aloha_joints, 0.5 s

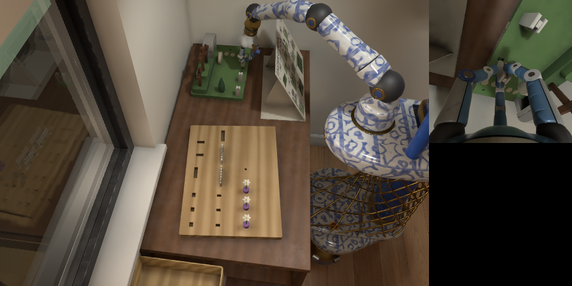R joints 39 62 0 56 5 55 -40, 577 -387 84, 14 -1 -99, 99 -2 14, 14, tips 0 -14 147, 14 6 148, -14 7 148. Torso joints 548. Base. Camera 485 1036 1299, 11 -60 -79, -99 -13 -4
[0.676, 1.084, 0.008, 0.980, 0.085, 0.963, -0.693, 0.10, 0.000, -0.014, 0.147, 0.014, 0.006, 0.148, -0.014, 0.007, 0.148, 0.548, 0.000, 0.000, 0.000]

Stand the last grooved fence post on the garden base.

[0.662, 1.127, -0.005, 0.923, 0.080, 1.004, -0.664, 0.00, 0.000, -0.014, 0.147, -0.003, 0.005, 0.140, 0.002, 0.005, 0.141, 0.548, 0.000, 0.000, 0.000]
